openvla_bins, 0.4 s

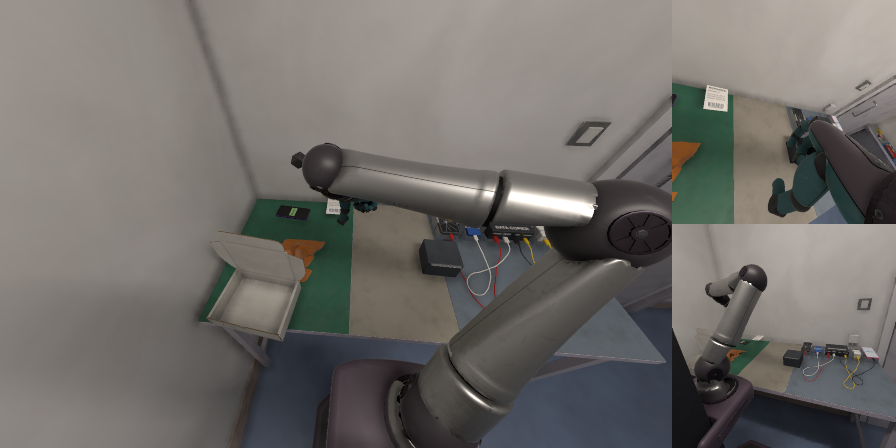R 46 -26 587, 1 67 75, 65 -57 50, 32, tips 15 14 108, 16 79 109, 7 44 74, -10 41 66, -22 39 60. Base. Camera 729, 0 -68 -73

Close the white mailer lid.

58 134 122 128 107 106 86 128 128 128 128 128 128 128 128 128 128 128 128 128 128 128 128 128 128
